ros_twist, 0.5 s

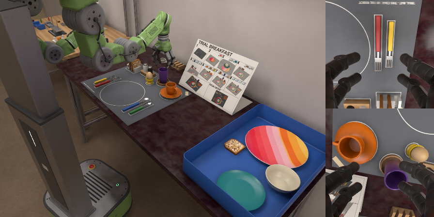R 580 -184 164, 0 -1 -100, 0 100 -1, 60, tips 19 -38 146, 18 38 147, -18 38 147, -18 -38 147. L 417 152 150, 0 0 -100, 26 97 0, 60, tips 18 38 147, 18 -38 147, -18 -38 146, -18 38 147. Base. Camera -478 -960 823, 64 48 -60, 59 -81 0

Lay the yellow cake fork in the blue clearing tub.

right_twist: {linear: {x: 0.000, y: 0.000, z: 0.000}, angular: {x: 0.00, y: 0.00, z: 0.00}}
right_gripper: {position: 0.060}
right_thumb: {thumb_x: 0.000, thumb_y: 0.000, thumb_z: 0.000}
right_index: {index_x: 0.000, index_y: 0.000, index_z: 0.000}
right_middle: {middle_x: 0.000, middle_y: 0.000, middle_z: 0.000}
right_ring: {ring_x: 0.000, ring_y: 0.000, ring_z: 0.000}
left_twist: {linear: {x: 0.000, y: 0.000, z: 0.000}, angular: {x: 0.00, y: 0.00, z: 0.00}}
left_gripper: {position: 0.060}
left_thumb: {thumb_x: 0.000, thumb_y: 0.000, thumb_z: 0.000}
left_index: {index_x: 0.000, index_y: 0.000, index_z: 0.000}
left_middle: {middle_x: 0.000, middle_y: 0.000, middle_z: 0.000}
left_ring: {ring_x: 0.000, ring_y: 0.000, ring_z: 0.000}
cmd_vel: {linear: {x: -0.003, y: 0.052}, angular: {z: 0.023}}
